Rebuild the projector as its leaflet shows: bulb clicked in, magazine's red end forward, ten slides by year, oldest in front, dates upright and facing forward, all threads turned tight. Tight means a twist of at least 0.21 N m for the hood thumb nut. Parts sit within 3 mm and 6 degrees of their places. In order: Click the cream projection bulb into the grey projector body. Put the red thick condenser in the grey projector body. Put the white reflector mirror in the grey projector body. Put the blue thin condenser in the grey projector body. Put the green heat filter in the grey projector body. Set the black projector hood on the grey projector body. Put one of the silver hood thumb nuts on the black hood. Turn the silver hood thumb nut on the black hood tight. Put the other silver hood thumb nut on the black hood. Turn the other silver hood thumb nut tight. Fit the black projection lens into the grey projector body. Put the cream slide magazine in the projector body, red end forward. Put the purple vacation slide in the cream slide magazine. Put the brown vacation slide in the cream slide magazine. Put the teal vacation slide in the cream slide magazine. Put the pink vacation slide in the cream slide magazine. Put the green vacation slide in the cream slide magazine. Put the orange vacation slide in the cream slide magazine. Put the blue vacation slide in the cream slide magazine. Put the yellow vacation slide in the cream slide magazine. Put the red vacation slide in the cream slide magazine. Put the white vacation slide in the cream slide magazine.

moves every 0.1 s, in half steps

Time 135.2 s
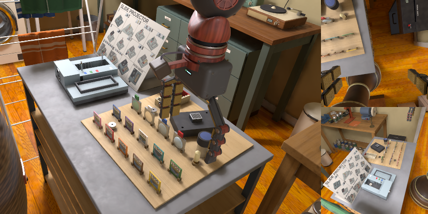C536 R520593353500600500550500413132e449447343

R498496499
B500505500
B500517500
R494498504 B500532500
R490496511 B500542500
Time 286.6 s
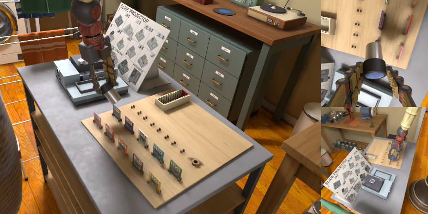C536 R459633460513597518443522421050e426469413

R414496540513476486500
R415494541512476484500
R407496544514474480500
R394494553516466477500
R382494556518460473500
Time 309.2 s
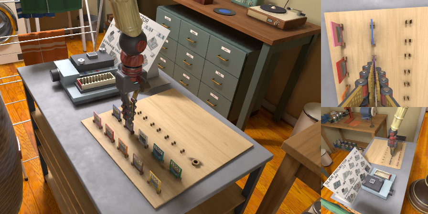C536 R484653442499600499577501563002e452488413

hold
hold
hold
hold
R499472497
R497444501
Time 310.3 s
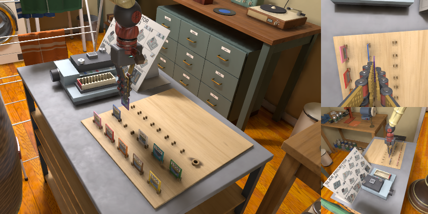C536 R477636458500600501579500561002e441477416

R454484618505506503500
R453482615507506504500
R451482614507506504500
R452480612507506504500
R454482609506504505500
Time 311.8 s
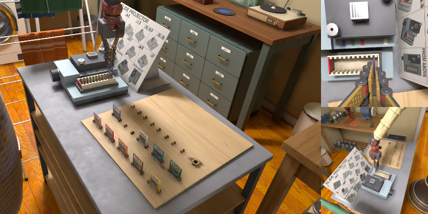C536 R457635508495600508584500555002e428489438

hold
R497498496
R497502496502502501500
R497504496
R497504496
R500502496
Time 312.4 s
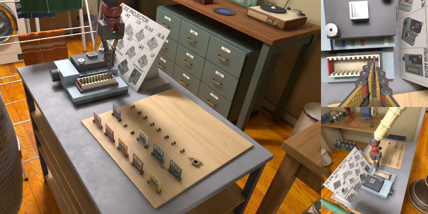C536 R456636508494599509584500554002e428490438

R501502494
R500502496498500499500
R499504497497500496500
R497504501495500496500
R496506503494500495500
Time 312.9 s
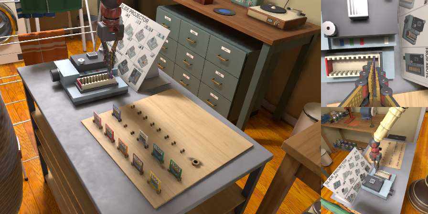C536 R456638508496600506584500554002e427491439

R495506502492500494500
R495506502494500495500
R496506503494500495500
R499504502
R499506497
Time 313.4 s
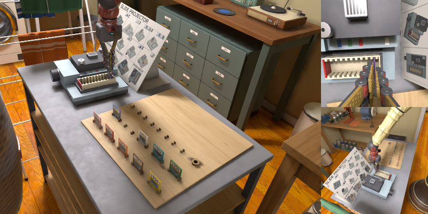C536 R456641509500600500584500554002e425495442

R497506496500500500500
R497506496
R499506497
R499506497
R499504497
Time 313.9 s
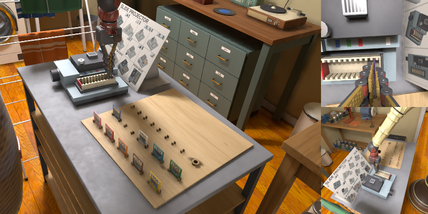C536 R456644509500600500584500554002e426497443

R499500497
hold
hold
R499498497500500500510
R499498497500500500506
hold
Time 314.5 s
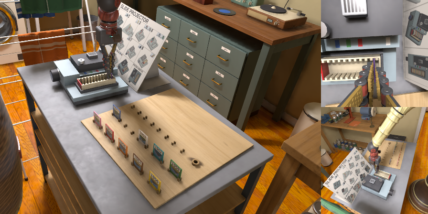C536 R456644509500600500584500554006e426497443

hold
hold
hold
hold
hold
R501486494
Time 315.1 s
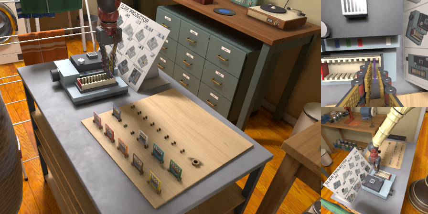C536 R456644509500600500584500554012e426497443

R503466484
R512458457
R525472417500498500500
R537494382499496502500
R543502370499496502500
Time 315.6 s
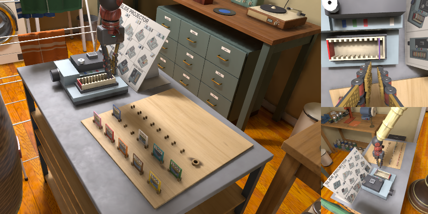C536 R461639494500600500583500556012e429487435

R545502371500496500503
R543502372498496499500
R540502373498496499500
R541502371498496499500
R541502371498496499503
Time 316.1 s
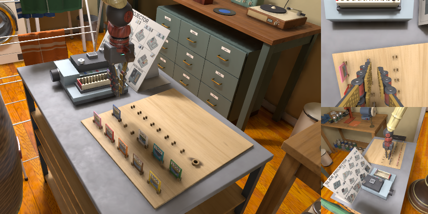C536 R473640462500600501581500558013e439480420

R542504369498496499500
R543502372498496499500
R543502372498496499500
R544502373498496499500
R543504370498496499500
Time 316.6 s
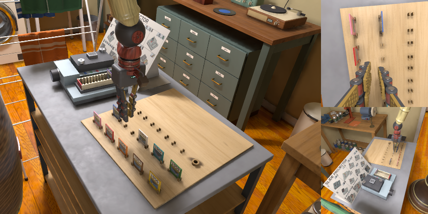C536 R483641432500600501579500561015e450477402

R542502373
R539502383498496499500
R532502398
R528504416
R521510439498498499500
